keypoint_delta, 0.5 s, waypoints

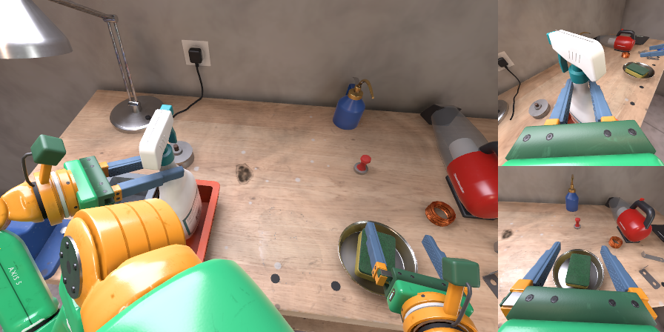R 248 413 181, 23 43 87, 97 0 -26, 80. L -130 338 272, 75 31 58, 61 0 -79, 30. Camera 558, 0 78 63, 100 0 0

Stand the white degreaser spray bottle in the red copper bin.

R500500499500500501500500501 L499527500496502503503503494
